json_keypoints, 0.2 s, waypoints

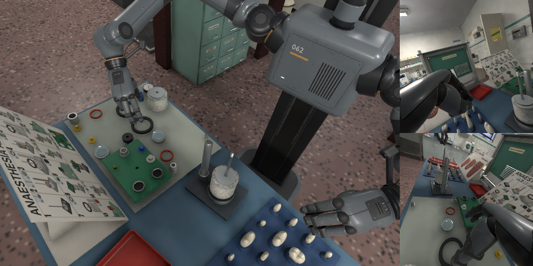R 489 -394 119, -20 16 -97, 70 71 -3, 90, tips 17 -6 123, 28 100 125, 6 100 125, -13 40 66. L 529 177 235, 23 -53 -82, -84 32 -44, 0, tips 16 -38 123, 24 -49 124, 6 -50 124, -13 -51 121. Base. Camera 849 101 723, -53 -35 -77, -62 78 7
{"right": {"points": [512.9, -413.8, 235.2, 450.6, -433.4, 120.6, 527.9, -355.6, 117.7], "thumb": [17.1, -6.1, 123.4], "index": [28.4, 99.8, 124.6], "middle": [5.6, 100.4, 124.8], "ring": [-13.1, 40.5, 66.3]}, "left": {"points": [502.0, 240.3, 333.7, 520.8, 180.3, 231.0, 537.7, 174.0, 239.8], "thumb": [15.7, -38.1, 123.2], "index": [23.6, -48.9, 124.3], "middle": [5.6, -50.1, 124.0], "ring": [-13.0, -51.5, 121.0]}, "base": [0.0, 0.0, 0.000]}

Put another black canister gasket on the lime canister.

{"right": {"points": [516.8, -435.6, 205.4, 454.5, -454.6, 90.5, 533.4, -378.1, 87.7], "thumb": [17.0, -6.8, 123.3], "index": [28.5, 99.8, 124.5], "middle": [5.6, 100.2, 124.8], "ring": [-13.3, 40.4, 65.6]}, "left": {"points": [502.3, 240.3, 333.7, 521.3, 180.3, 231.1, 538.1, 174.0, 239.9], "thumb": [15.8, -41.2, 122.4], "index": [23.6, -49.7, 124.2], "middle": [5.6, -49.9, 123.3], "ring": [-13.5, -52.1, 121.1]}}
